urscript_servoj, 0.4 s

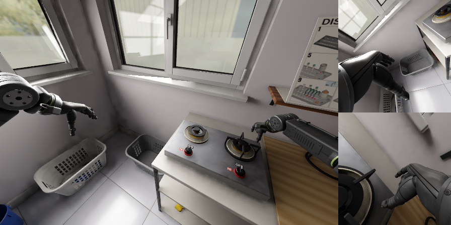R joints 83 42 -90 54 77 -48 19, 704 -343 899, 0 -1 -100, 100 -3 0, 49, tips 13 -3 104, 12 81 105, 5 36 62, -8 34 55, -18 32 50. L joints -67 79 96 124 88 -82 24, 386 424 1084, 0 -1 -100, -100 0 0, 81, tips 13 10 103, 18 -89 104, 3 -90 105, -11 -90 102, -24 -88 86. Torso joints 679. Base. Camera 138 31 1368, 81 19 -56, 23 -97 1
servoj([1.4451, 0.7285, -1.5649, 0.9439, 1.3358, -0.8290, 0.3377]) # right
rq_move(100) # right
set_thumb([0.013, -0.003, 0.104]) # right
set_index([0.012, 0.081, 0.105]) # right
set_middle([0.005, 0.036, 0.062]) # right
set_ring([-0.008, 0.034, 0.055]) # right
set_little([-0.018, 0.032, 0.050]) # right
servoj([-1.1765, 1.3838, 1.6819, 2.1653, 1.5342, -1.4310, 0.4137]) # left
rq_move(0) # left
set_thumb([0.013, 0.010, 0.103]) # left
set_index([0.018, -0.089, 0.104]) # left
set_middle([0.003, -0.090, 0.105]) # left
set_ring([-0.011, -0.090, 0.102]) # left
set_little([-0.024, -0.088, 0.086]) # left
set_torso([0.679])
set_base([0.000, 0.000, 0.0000])

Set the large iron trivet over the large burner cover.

servoj([1.4461, 0.7344, -1.5648, 0.9528, 1.3341, -0.8298, 0.3424]) # right
rq_move(101) # right
set_middle([0.005, 0.037, 0.062]) # right
set_ring([-0.009, 0.034, 0.055]) # right
servoj([-1.1753, 1.3826, 1.6835, 2.1681, 1.5344, -1.4330, 0.4138]) # left
set_base([0.015, -0.093, -0.1015])
